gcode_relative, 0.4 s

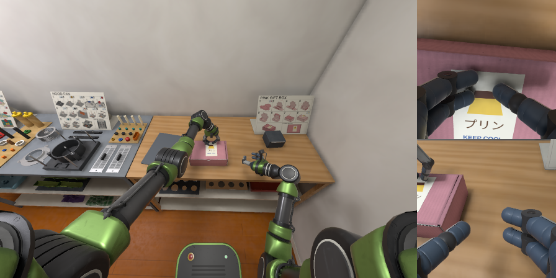R 558 -230 175, 83 17 -53, 20 -98 0, 32, tips 0 -25 145, 12 24 146, -12 24 146. L 732 -18 91, 3 1 -100, -1 -100 -1, 16, tips 0 15 141, 12 -17 144, -12 -19 144. Base. Head 0 48. Camera 112 0 822, 67 0 -74, 0 -100 0

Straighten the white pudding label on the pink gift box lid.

T1 G91 G1 X-0.1 Y-0.3 Z-0.1 A0.0 B0.0 C0.0 S32.3
T2 G91 G1 X-0.7 Y2.0 Z18.4 A0.0 B0.0 C0.0 S56.8
T2 M100 (thumb) 0.0 23.6 4.7
T2 M100 (index) 0.0 -25.0 3.5
T2 M100 (middle) 0.0 -21.9 3.5
